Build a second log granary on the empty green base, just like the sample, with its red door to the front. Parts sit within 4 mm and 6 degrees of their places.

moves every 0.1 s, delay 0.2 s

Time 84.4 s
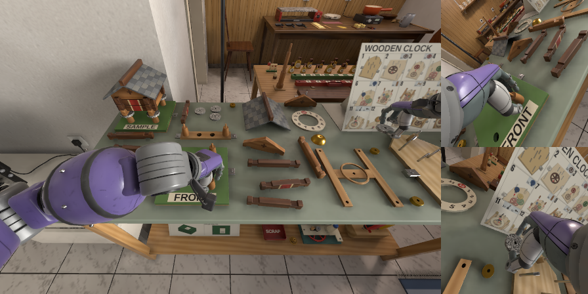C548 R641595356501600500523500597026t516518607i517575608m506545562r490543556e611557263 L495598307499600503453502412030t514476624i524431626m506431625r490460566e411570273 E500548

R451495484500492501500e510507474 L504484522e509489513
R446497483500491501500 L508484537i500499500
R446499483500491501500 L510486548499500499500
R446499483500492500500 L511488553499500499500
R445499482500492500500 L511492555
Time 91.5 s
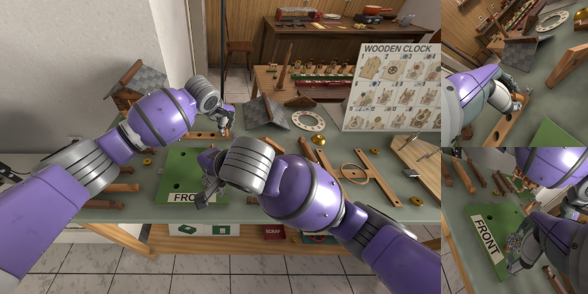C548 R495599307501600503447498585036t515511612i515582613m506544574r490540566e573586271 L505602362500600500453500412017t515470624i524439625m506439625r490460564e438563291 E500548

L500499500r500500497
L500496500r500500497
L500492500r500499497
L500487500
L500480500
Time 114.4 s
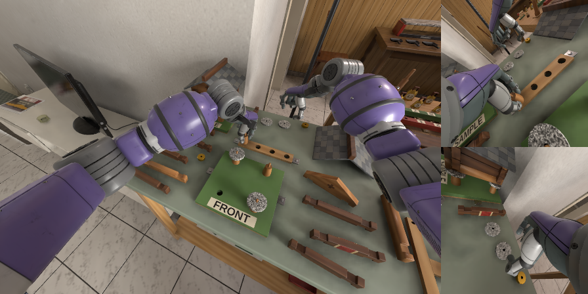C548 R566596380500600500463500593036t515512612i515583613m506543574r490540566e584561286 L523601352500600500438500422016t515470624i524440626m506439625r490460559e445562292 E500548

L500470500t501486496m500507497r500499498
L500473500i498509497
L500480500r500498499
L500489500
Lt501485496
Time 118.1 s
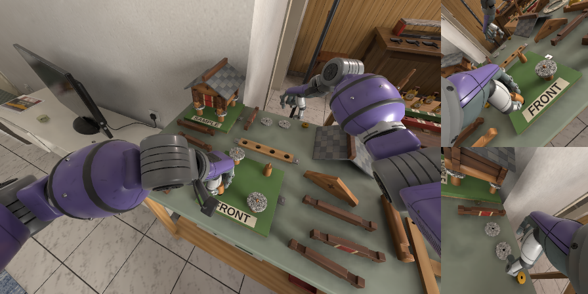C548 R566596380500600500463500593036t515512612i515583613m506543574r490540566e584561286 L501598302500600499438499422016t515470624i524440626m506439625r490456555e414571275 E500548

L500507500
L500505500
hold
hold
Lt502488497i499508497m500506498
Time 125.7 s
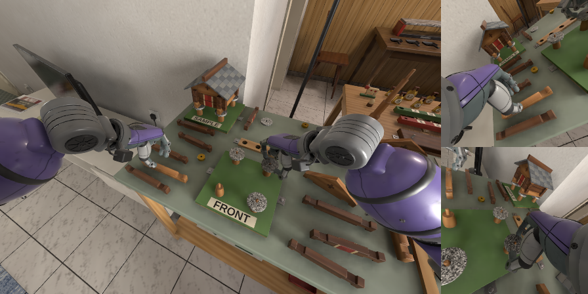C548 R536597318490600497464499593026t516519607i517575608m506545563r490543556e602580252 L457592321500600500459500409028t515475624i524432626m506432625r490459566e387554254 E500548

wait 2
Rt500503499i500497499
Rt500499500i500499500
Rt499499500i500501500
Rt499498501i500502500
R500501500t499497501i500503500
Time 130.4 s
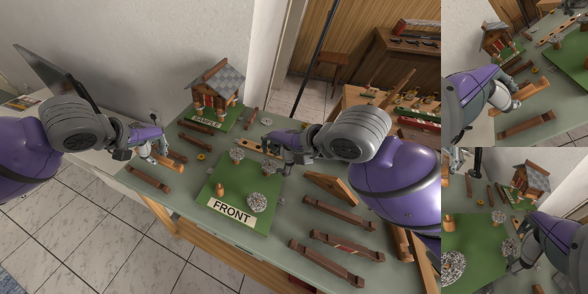C548 R536592318490600498464499593036t515511612i515582613m506543574r490540566e602579254 L457592321500600500459500409011t515467624i524442626m506441625r490458556e387554254 E500548

R508495543500499498500
R509498549501500498500
R509500550501500498500
R510501550501500498500
R510500551502500497500
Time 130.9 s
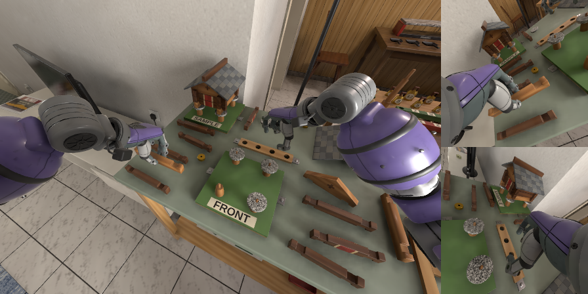C548 R541589341494600497463500593037t515511612i515582613m506543574r490540566e595574268 L457592321500600500459500409011t515467624i524442626m506441625r490458556e387555254 E500548

R510500551
R510500552502500498500
R509501550502500497500
R509502549
R509504546502501498500
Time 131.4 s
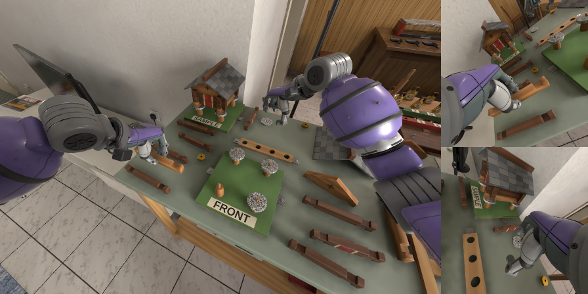C548 R546589368497600499463500593037t515511612i515582613m506543574r490540566e584566283 L457592321500600500459500409011t515467624i524442626m506441625r490458556e387555254 E500548

R507510534501501498500
R504516520
R502518510
R501514503
R500508500
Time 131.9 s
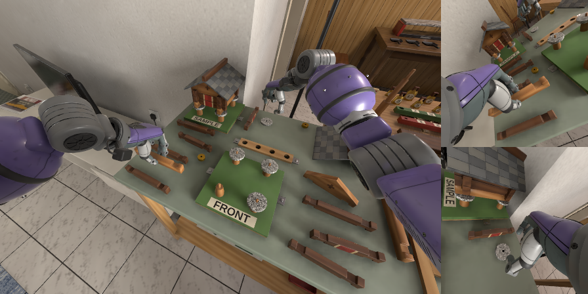C548 R549594383500600499463501593037t515511612i515582613m506543574r490540566e575559291 L457592321500600500459500409011t515467624i524442626m506441625r490458556e387555254 E500548

R500503500
hold
hold
R500507500
R500514500
R500520499
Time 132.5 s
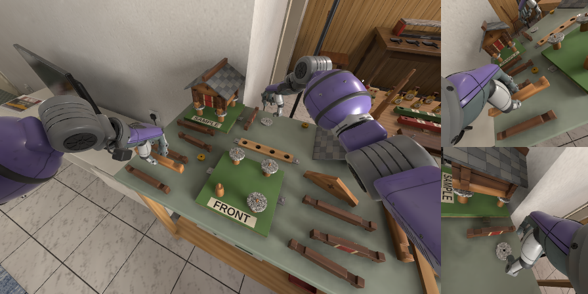C548 R549596384500600500464500593037t515511612i515582613m506543574r490540566e574560291 L457592321500600500459500409011t515467624i524442626m506441625r490458556e387554254 E500548

R500522500
R500522500
R500518500
R500513500
R499511500t500503496i500497496
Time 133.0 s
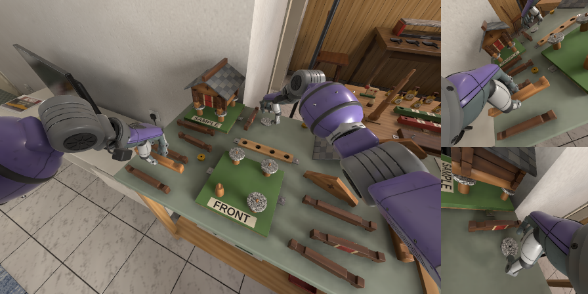C548 R549606384500600499464500593037t515511612i515582613m506543574r490540566e573563290 L457592321500600500459500409011t515467624i524442626m506441625r490458556e387555254 E500548

R499507500t501505495i501495495
R500505500t501505495i501495496
R501503500t501504497i501496498
R500503500t500504499i500497500
Rt500501500i500499500
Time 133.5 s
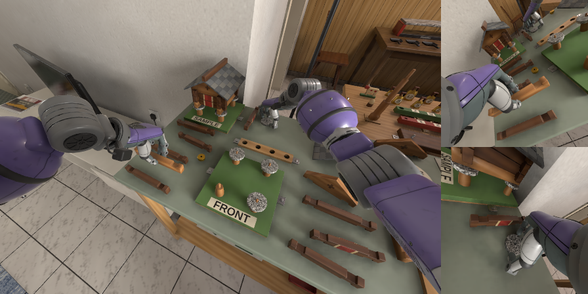C548 R549611384500600500464500593029t516516607i516577608m506543574r490540566e571565289 L457592321500600500459500409011t515467624i524442626m506441625r490458556e387554254 E500548

Rt500503500i501497499m500500499r500500499
Rt500505499i501494498m500500497r500500497
Rt500506499
Rm500500497r500500497
R500500500i501494499m500500497r500500497
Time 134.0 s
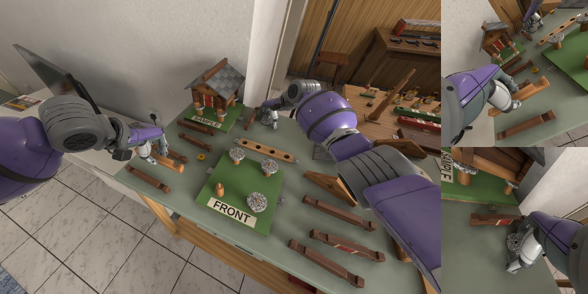C548 R549612384500600500464500593026t516518607i516575607m506544572r490540564e571565289 L457592321500600500459500409011t515467624i524442626m506441625r490458556e387555254 E500548

R500498500m500500497r500500497
R500496500t501506499m500500497r500500497
R500490500
R500483500m500500497r500501497
R501475500
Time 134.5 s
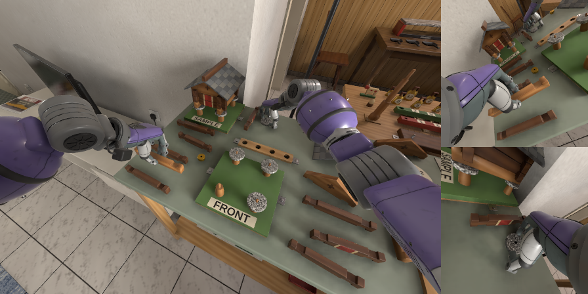C548 R548611384500600500464500593026t516518607i517575608m506544567r490540560e572565289 L457592321500600500459500409011t515467624i524442626m506441625r490458556e387555254 E500548

R500469500m500500497r500501498
R500471500
R500480500m500501498r500501499
R500489500
hold
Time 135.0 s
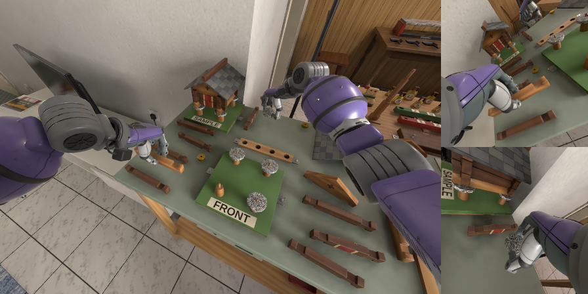C548 R549598384500600500464500593026t516518607i517575607m506544564r490542557e574561290 L457592321500600500459500409011t515467624i524442626m506441625r490458556e387555254 E500548

hold
hold
R498494496
R494488490500499500500
R486486477500495500500e515508490
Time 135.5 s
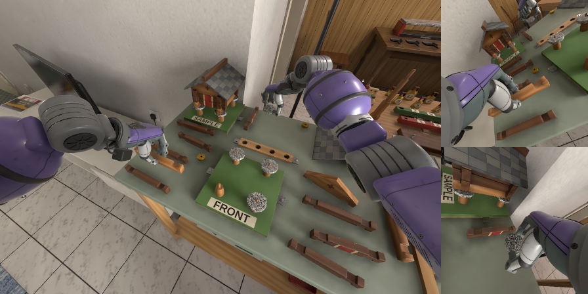C548 R548596383500600500464500593027t516518607i517575607m506545563r490542556e574560291 L457592321500600500459500409011t515467624i524442626m506441625r490458556e387554254 E500548

R478487464500492500500
R474489456500491500500
R471490452499491500500
R471492451499491500500
R471493450499491500500
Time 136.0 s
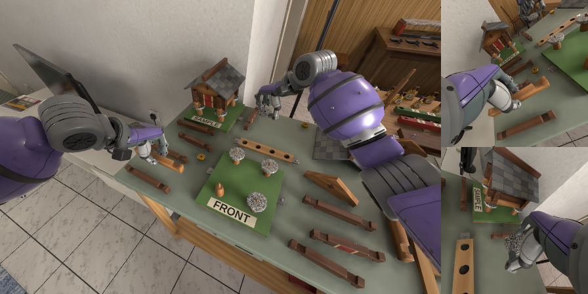C548 R537588365500600501452499588027t516518607i517575607m506545563r490542556e583567283 L457591321500600500459500409011t515467624i524442626m506441625r490458556e387554254 E500548

R471493450499490500500
R470495450498490500500
R469498449498490500500
R470501451499491500500
R471503451499491500500
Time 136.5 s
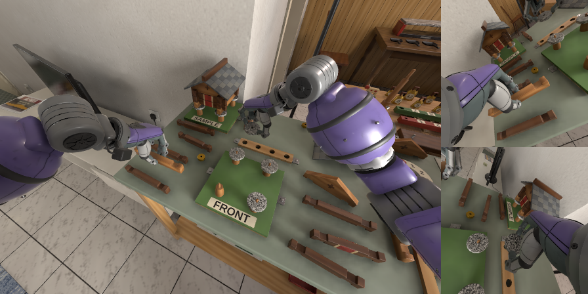C548 R524585341501600501440500580027t516518607i517575607m506545563r490542556e586572278 L457591321500600500459500409011t515467624i524442626m506441625r490458556e387554254 E500548

R470504450498490501500
R469503450498490501500
R471504452499491500500
R475507458499492500500
R479511466499493500500
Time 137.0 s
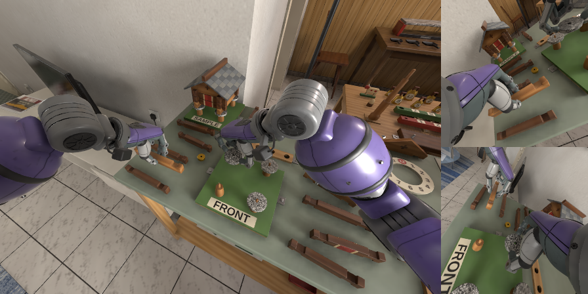C548 R507587312500600500426500567027t516518607i517575607m506545563r490542556e582580273 L457591321500600500459500409011t515467624i524442626m506441625r490458556e387554254 E500548

R487513478
R495512491
R499508498
R500503500500499500500
hold
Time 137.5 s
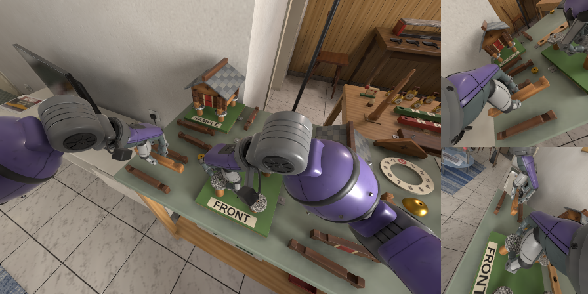C548 R501592302501600499422501563027t516518607i517575607m506545563r490542556e580584270 L457591321500600500459500409011t515467624i524442626m506441625r490458556e387554254 E500548

hold
R500500500
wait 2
R500502500
R499504501
R499506501
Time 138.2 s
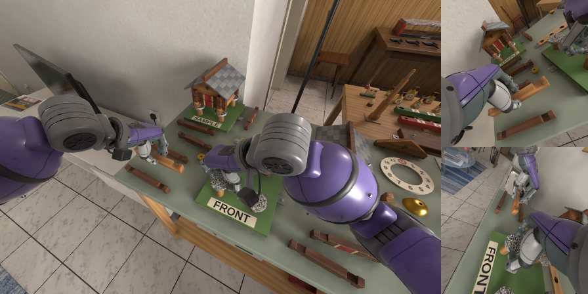C548 R501592302500600499422501562027t516518607i517575607m506545563r490542556e580584270 L457591321500600500459500409011t515467624i524442626m506441625r490458556e387554254 E500548

R500507500
R500508499
R500509500
R500510500
R500509500t502506498i500495499r500501500
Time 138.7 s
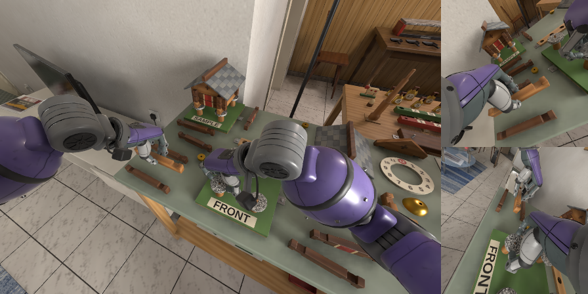C548 R501596302500600499421501562027t516518607i517575607m506545563r490542556e581585268 L457591321500600500459500409011t515467624i524442626m506441625r490458556e387554254 E500548

R500505500
hold
hold
hold
Rt500504499i500496500
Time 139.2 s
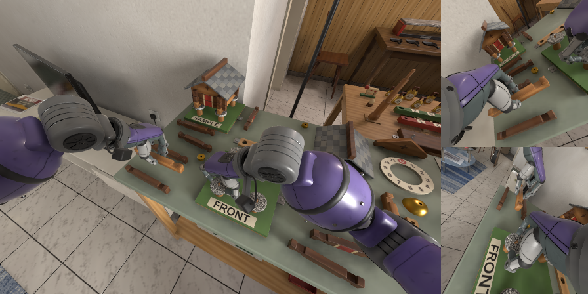C548 R501598302500600499422501562026t518519607i516575607m506545563r490543556e582586266 L457591321500600500459500409011t515467624i524442626m506441625r490458556e387554254 E500548

Rt500501500i500499500
R500502500t500499500i500501500
Rt499499501
Rt499498501i500502500
Rt500497502i500502501
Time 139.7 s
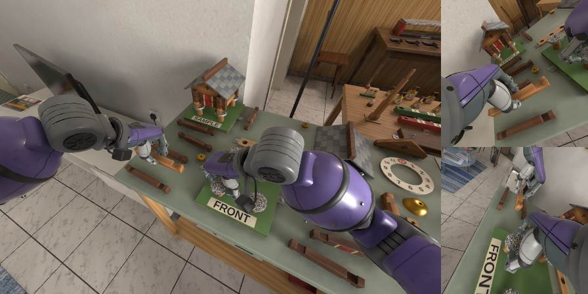C548 R501599302500600499422501562028t517518607i516576608m506545563r490543556e582586266 L457591321500600500459500409011t515467624i524442626m506441625r490458556e387554254 E500548

Rt500493506i499506506m500500502r500499501
Rt499496504m500499506r500498505
Rt498497503i499503503r500497507
Rm500500506r500498506
R500498500m500500506r500499505 L500499500
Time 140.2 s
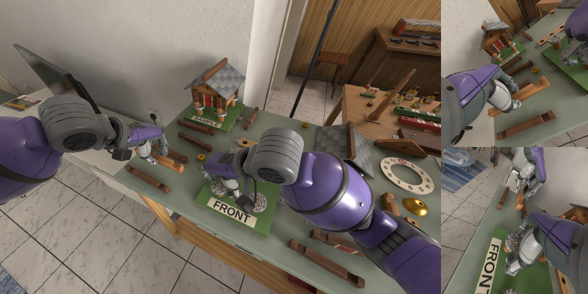C548 R501599302500600499422501562036t516512612i515583613m506544567r490542559e582586266 L457591321500600500459500409011t515467624i524442626m506441625r490458556e387554254 E500548

R500489500 L503497500500503500500
R500480500 L507494499500506500500
R502479501m500500501 L513491498500511500500
R506481503 L518490498500516500500e504496511
R518480507 L521490498500519500500
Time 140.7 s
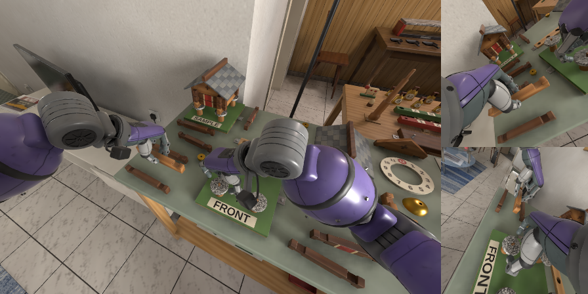C548 R501592302500600499422501562037t515511613i515583613m506544574r490540566e581584270 L460589321500600500451500413011t515467624i524442626m506441625r490458556e388554256 E500548

R530476512 L521490497500519500500
R539476515 L522490497500519499500
R544477517 L522491497500520499500t503481494m500510495r499499499
R545478518 L521491498500520500500
R545479519 L521491497500519500500
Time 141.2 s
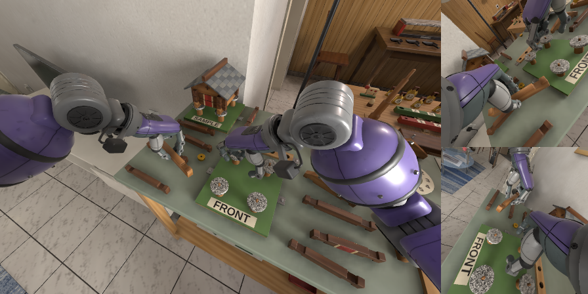C548 R515582308500600499422501562037t515511613i515583613m506544574r490540566e588578271 L470584320500600501426501432011t515467624i524442626m506441625r490458556e391554262 E500548

R545485519 L521490497500519499500
R546491519 L521491497500519499500
R547498519 L522495498500519500500
R549502520501501500500 L522498498500519500500
R549504520 L522500497500519500500
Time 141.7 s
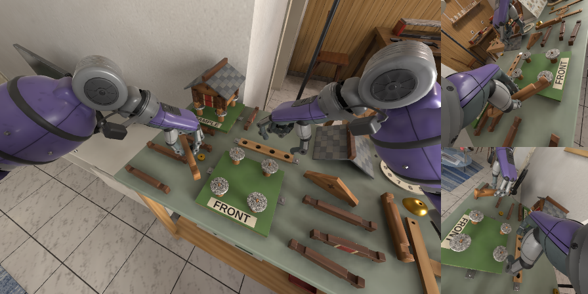C548 R541574319500600499421501562037t515511613i515583613m506544574r490540566e605568264 L483580318501600501406501466011t515468624i524442626m506442625r489457555e400555273 E500548

R546504519 L521501497500519500500
R536503514 L521502497500519500500
R526502510 L522502498500519500500
R513501505 L522502498500519500500
L521502497500519500500
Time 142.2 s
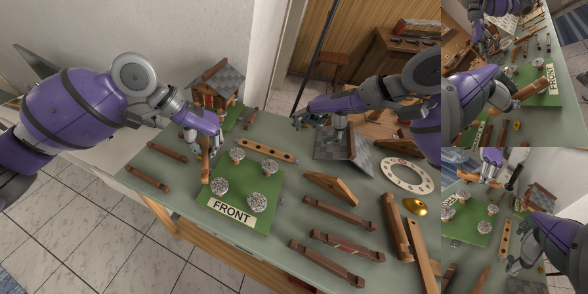C548 R561575327500600500422500562037t515511613i515583613m506544574r490540566e611565258 L493580317501600500400501498011t515468624i524442626m506442625r489457555e409556280 E500548

L521502497500520500500
R500500500 L521503497500519500500
L518507498500516500500
L515510498500513500500
L509512499500508500500
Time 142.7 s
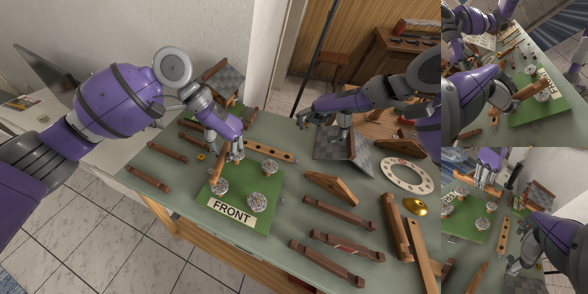C548 R564576328500600500422500563037t515511613i515583613m506544574r490540566e611564258 L505582315501600500406501535011t515468624i524442626m506442625r489457555e425557289 E500548

L503512499
L500508500
hold
hold
hold
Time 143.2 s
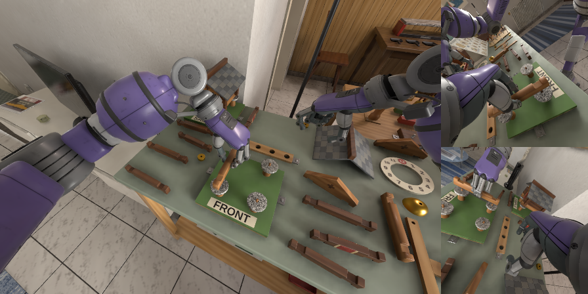C548 R564576328500600500422500563037t515511613i515583613m506544574r490540566e611564258 L507587315501600500409501541011t515468624i524442626m506442625r489457555e428559290 E500548

L500501500
L500503501
L500505501500501499500
L500506501
L500506500
L500506500
L501506500e499499500
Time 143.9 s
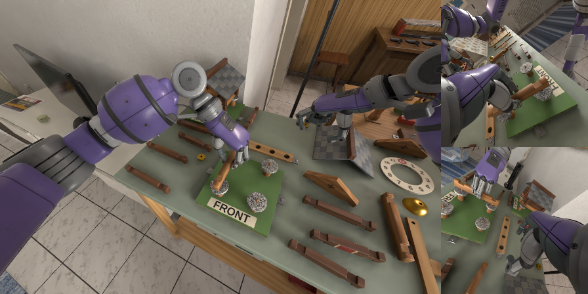C548 R564576328500600500422500563037t515511613i515583613m506544574r490540566e611564258 L507589316502600500409502542011t515468624i524442626m506442625r489457555e428560289 E500548

L500506500
L500504500
hold
Lt502480493m499509496
hold
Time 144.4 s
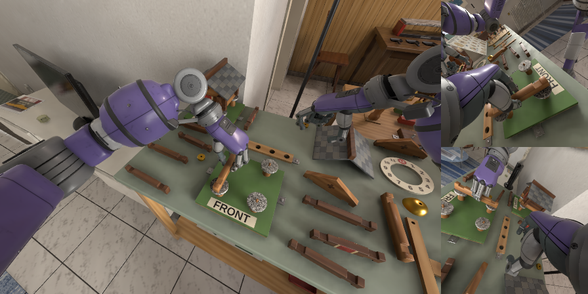C548 R564576328500600500422500563037t515511613i515583613m506544574r490540566e611564258 L508591316502600500409502542011t515468624i524442626m506442625r489457555e428560289 E500548

hold
Ri500501502m500500501
Rt501496505i501506507m499501511
Rt501488510i503515511m498514535
Rt500481510i505519508m499537546
Rt499482505i507514503m501557536
Rt501489500i506506500m502548515
Rt500496499i504502500m502527502
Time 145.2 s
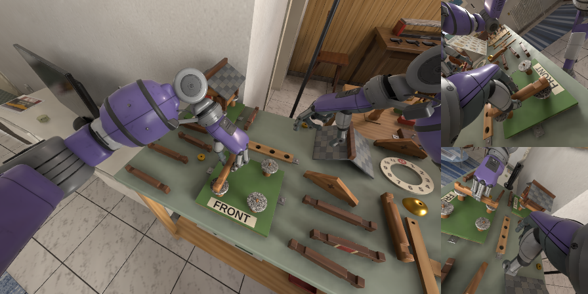C548 R564576328500600500422500563075t516495624i519602624m504567618r490540566e611564258 L508591316502600500409502542011t515468624i524442626m506442625r489457555e428560289 E500548

Rm500510499
Rt499499500m500503500
Rm500501500
hold
L500501500499500500500t501490497i499505498m500504498
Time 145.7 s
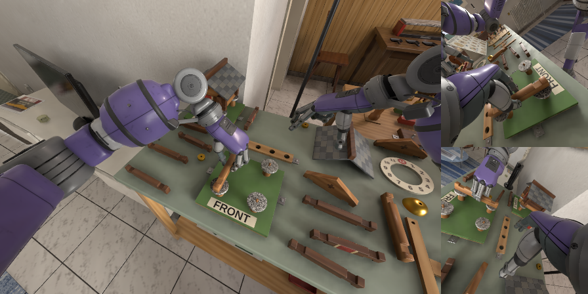C548 R564576328500600500422500563096t516488623i524606624m506606625r490540566e611564258 L508591316502600500409502542011t515468624i524442626m506442625r489457555e428560289 E500548

Lt500501500i500501500m500501500
Li500499500m500499500
Lt500501500i500498500m500498500
Lt500501500i500498500m500497500
Lt500502500i500497500m500497500
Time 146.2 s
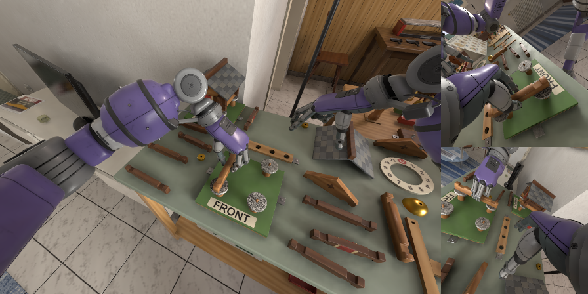C548 R564576328500600500422500563096t515488623i524606624m506606625r490540566e611564258 L507591316502600499409502542014t515470625i524441626m506441625r489457555e428560289 E500548

Lt500505500i500493500m500495500r500502504
Lt500503500i500494500r501503506
Lt500501500m500497500r501503507
Li500499500r500501506
R500499500t500505501i500495501m500495500 L500495500r500500504
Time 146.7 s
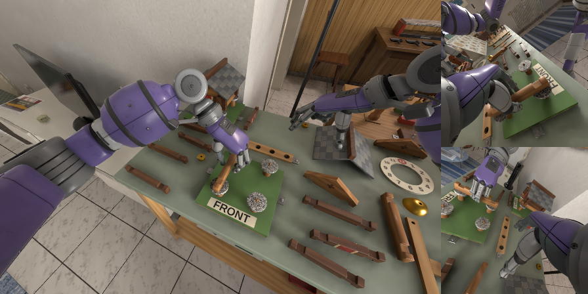C548 R564576328500600500422500563096t515488623i524606624m506606625r490540566e611564258 L507592316502600499409502542025t515474624i524434626m506435625r490459560e428560289 E500548

R500497500t500511501i500489501m500489500 L500485500
R500497500t500512501i500488501m500488500 L500480500r500500501
R500498500t500513500i500489500m500488500 L500482500r500500501
Rt500513500i500489500m500488500 L500480500
Rt500513500i500489500m500488500 L500472500
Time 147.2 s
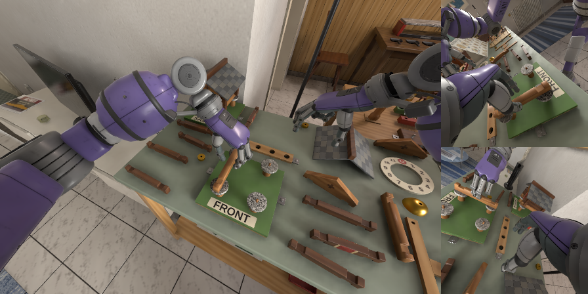C548 R564575328500600500422500563080t515499624i524594626m506595625r490540566e611564258 L507586316502600499409502542025t515473625i524433626m506434625r490460565e428558290 E500548

Rt500514500i500489500m500488500 L500470500
Rt500512500i500489500m500488500 L500475500
Rt500510500i500488500m500488500 L500484500
Rt500498500i500499500m500499500
Rt500504499i500497499m500497499r500500499 L500499500
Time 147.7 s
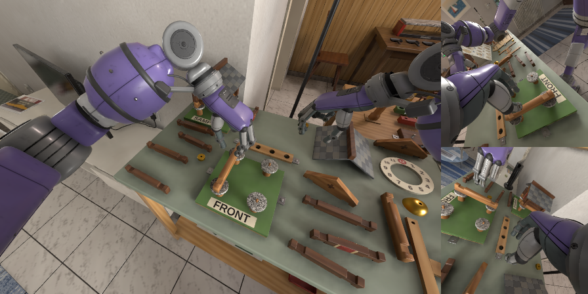C548 R564575328500600500422500563038t515521624i524574626m506573625r490540566e611564258 L507572316502600499409502542025t515473625i524433626m506434625r490460566e429552293 E500548

Rt500501500i500496500m500497500r500500501
Rt500504500m500495500r500500501
Rt500503500i500497500
Rt500504499i500498499m500498499r500500499
Rt500502500i500499500m500499500r500500499 B504504499
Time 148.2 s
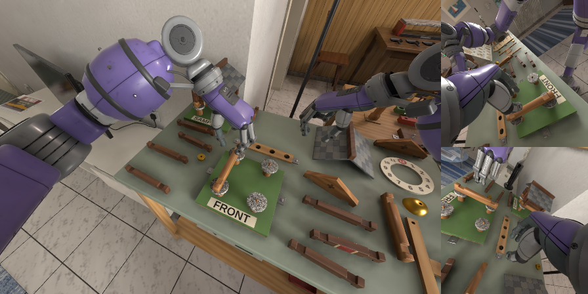C548 R564575328500600500422500563030t515523624i524569626m506569625r490540566e611564258 L507572315502600499409502542025t515473625i524433626m506434625r490460566e429552293 E500548

Rt500502500i500498500m500498500 B513511499
Rt500506499i500496499m500497499r500501498 B523520498
Rt500499500i500501500m500501500r500500501 L497501503500500500500 B531526498
Rt500498501 L498501502 B535529498
B533528498
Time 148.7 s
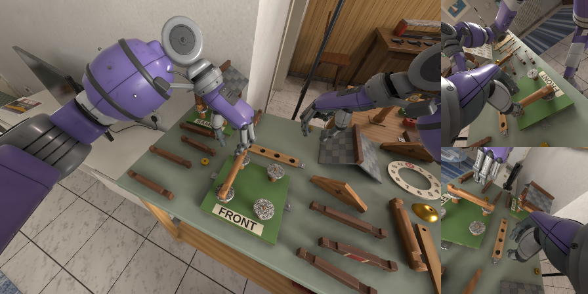C548 R563575328500600500422500563022t515529623i524565625m506566624r490541564e612564257 L507572316502600499409502542025t515473625i524433626m506434625r490460566e430552291 E500548

B528524498
B518516498
B508507499
hold
hold
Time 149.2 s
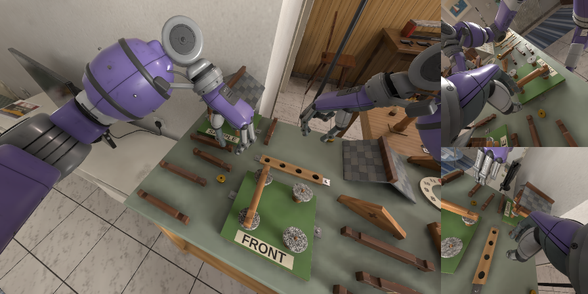C548 R564575328500600500422500563028t515525625i524568625m506568625r490540566e612563257 L508572315502600499409502542025t515473625i524433626m506434625r490460566e430551292 E500548

hold
hold
hold
R500500500
hold
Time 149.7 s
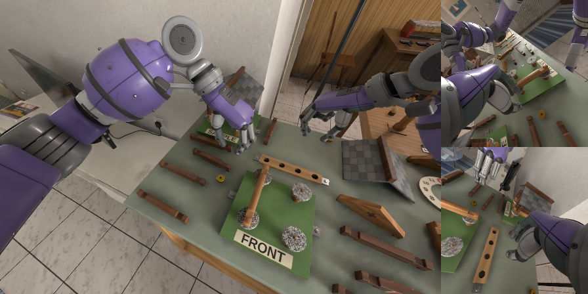C548 R564575328500600500422500563028t515525625i524568625m506568625r490540566e611564258 L507572315502600499409502542025t515473625i524433626m506434625r490460566e429551293 E500548

hold
R497503508500499500500
R494506518500497500500
R489510531500495500500
R485512540500493500500
R483514545500492500500
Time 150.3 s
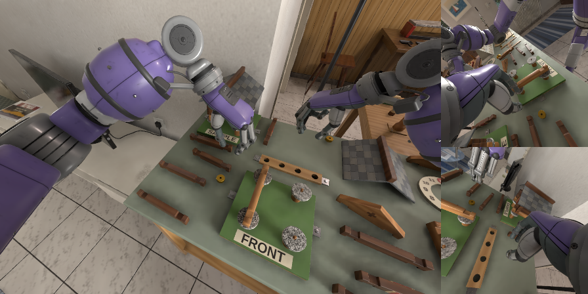C548 R562576333500600500420500560028t515525625i524568625m506568625r490540566e609564261 L507572315502600499409502542025t515473625i524433626m506434625r490460566e429551293 E500548

R483515545501492500500
R483515546501492500500
R484515545501492500500
R486517539501493499500
R489519529501495499500
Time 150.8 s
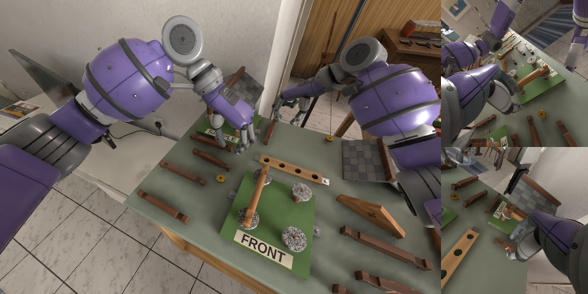C548 R553584357499600499412500548028t515525625i524568625m506568625r490540566e592562280 L507572315502600499409502542025t515473625i524433626m506434625r490460566e429551293 E500548

R494517517
R498513507
R500507502
hold
hold
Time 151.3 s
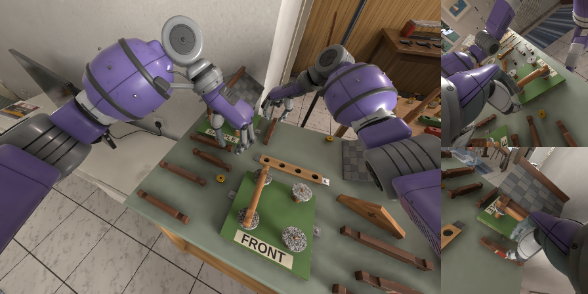C548 R549592367500600500409500542028t515525625i524568625m506568625r490540566e580558289 L507572315502600499409502542025t515473625i524433626m506434625r490460566e429551293 E500548

hold
hold
R501507500
R501514500
R500519499
R500520500500501500500
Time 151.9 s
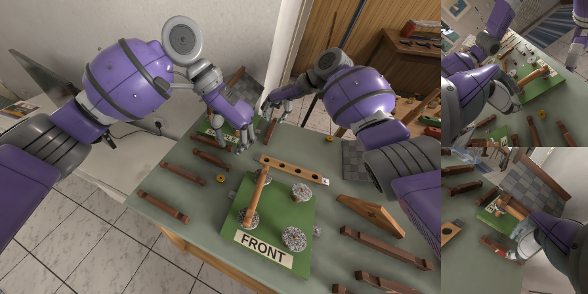C548 R549594367500600500410500543028t515525625i524568625m506568625r490540566e580558289 L507572315502600499409502542025t515473625i524433626m506434625r490460566e429551293 E500548

R500519500
R500517500t500504500i500498500m500498500
R500514500t500506500i500495500m500496500
R500511500t500506500m500496500
Rt500505500i500495500m500496500
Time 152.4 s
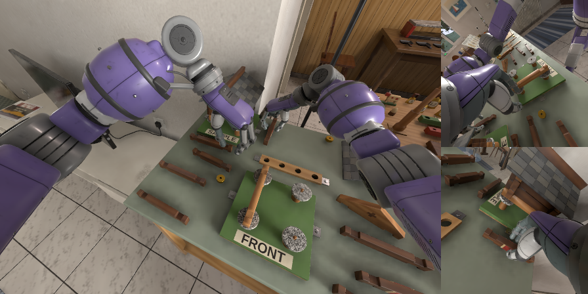C548 R549605367500600500410500543023t515528625i524566625m506566625r490540566e579563288 L507572315502600499409502542025t515473625i524433626m506434625r490460566e429551293 E500548

Rt500505500i500495500m500496500
R500500500t500505500i500495500m500495500
Rt500501499i500499500m500495500
Rt500505498i499497499m500499499
Rt501513496i499494498m500496498r500500498
